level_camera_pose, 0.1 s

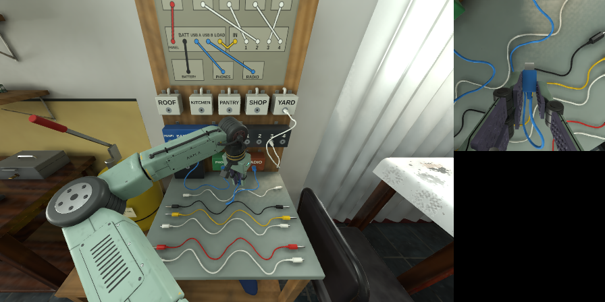R 52 426 447, 15 97 20, 81 0 -58, 17. Base. Head 0 33. Camera 579, 0 54 84, 100 0 0
R513606362515597520581500442017 B500500500 E500500

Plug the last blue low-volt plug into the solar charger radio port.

R503600371510597522592499461000
